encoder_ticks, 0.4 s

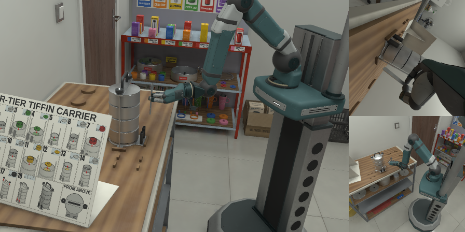R joints 6 40 131 -78 -78, 625 -89 1038, 72 -67 -17, 69 71 14, 0, tips 17 35 106, 19 54 108, 6 44 64. Torso joints 702. Base. Camera 1079 1163 1620, -37 -82 -45, -92 38 6
2116,2507,3537,1159,1165,0,17,35,106,19,54,108,6,44,64,702,0,0,2048

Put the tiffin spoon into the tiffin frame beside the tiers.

2111,2535,3540,1089,1088,0,18,37,105,19,51,106,6,44,64,702,0,0,2048
